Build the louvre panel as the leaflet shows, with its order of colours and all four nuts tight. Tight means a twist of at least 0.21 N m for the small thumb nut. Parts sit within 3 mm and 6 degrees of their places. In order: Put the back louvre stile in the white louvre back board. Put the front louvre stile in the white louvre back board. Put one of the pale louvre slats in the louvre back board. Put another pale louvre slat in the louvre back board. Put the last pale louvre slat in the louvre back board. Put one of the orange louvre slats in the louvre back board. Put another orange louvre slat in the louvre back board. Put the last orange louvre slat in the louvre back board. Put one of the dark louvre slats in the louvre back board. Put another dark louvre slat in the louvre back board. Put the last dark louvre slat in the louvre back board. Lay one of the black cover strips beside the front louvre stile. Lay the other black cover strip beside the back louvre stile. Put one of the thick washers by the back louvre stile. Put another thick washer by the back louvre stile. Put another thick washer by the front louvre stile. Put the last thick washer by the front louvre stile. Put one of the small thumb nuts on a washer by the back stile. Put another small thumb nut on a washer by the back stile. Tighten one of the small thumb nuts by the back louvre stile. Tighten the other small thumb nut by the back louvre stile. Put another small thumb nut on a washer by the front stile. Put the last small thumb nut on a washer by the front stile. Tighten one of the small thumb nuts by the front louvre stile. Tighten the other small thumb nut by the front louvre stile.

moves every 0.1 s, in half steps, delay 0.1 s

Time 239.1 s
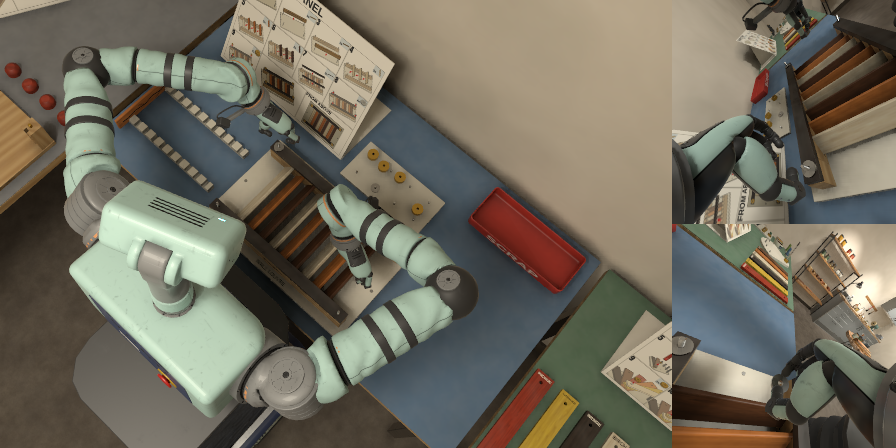C571 R528842335500600501534501406009t515523591i515553592m505538553e561769309 L485841416500600499406501534020t513483591i514438592m505463562e391789425

R459502417498542502500
R462504426498538502500
R474514450498524500500
R487524476498512500500
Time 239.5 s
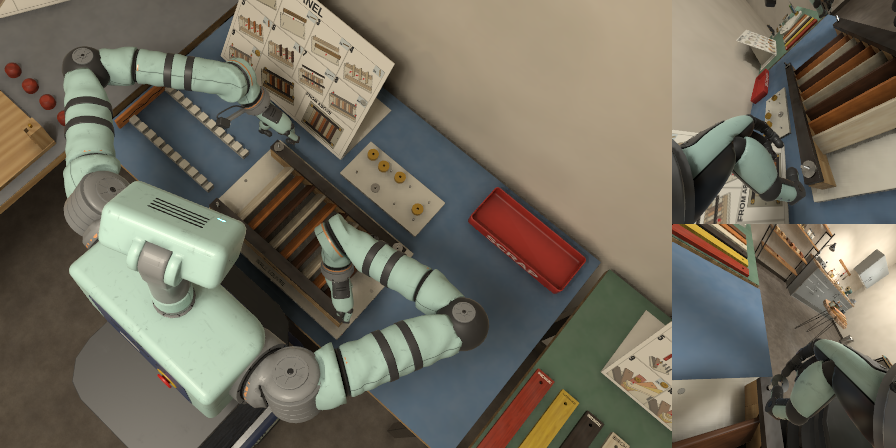C571 R520843319500600501506501400009t515523591i515552592m505538553e567778298 L485841415500600500406500534020t513483591i514438592m505463562e391789425

R494518491
hold
hold
hold
R499502496
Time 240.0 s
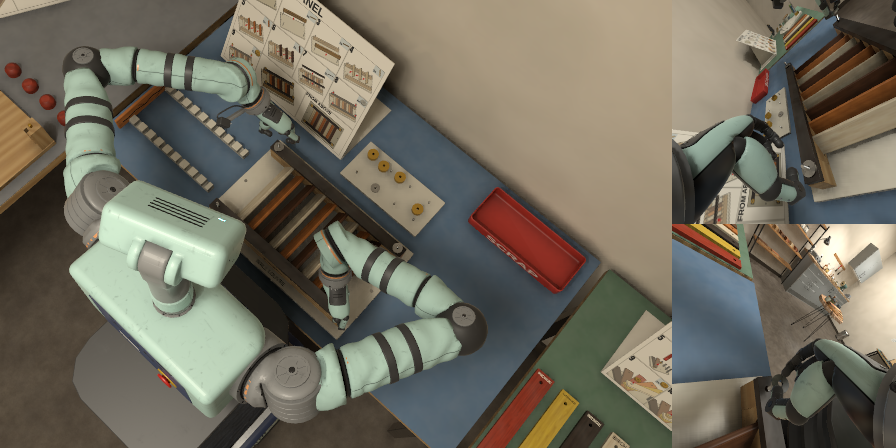C571 R519847317500600500503500400009t515523591i515552592m505538553e567782296 L485841416500600500406500534020t513483591i514438592m505463562e391789425

R499506496
R500508498
R500510498
R500510498
